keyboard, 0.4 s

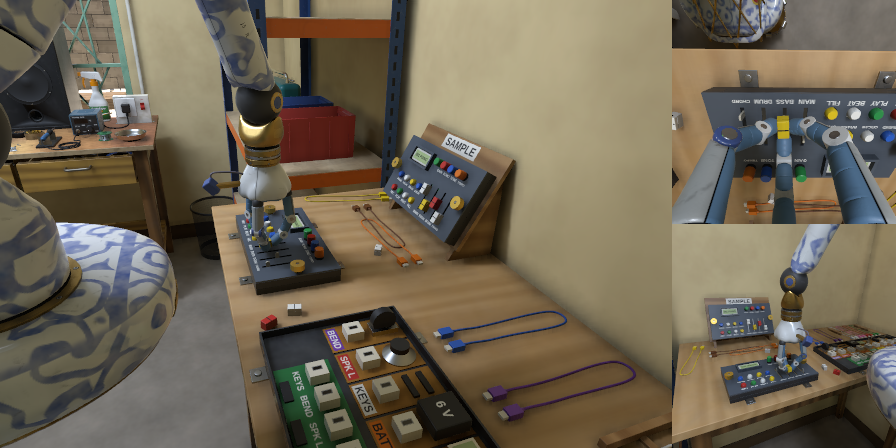R -120 373 708, 0 100 1, 19 -1 98, 10, tips 0 -15 147, 12 6 146, -9 5 146. Base. Camera 426, 1 43 90, 100 -1 0

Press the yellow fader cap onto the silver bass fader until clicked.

> f5 x10
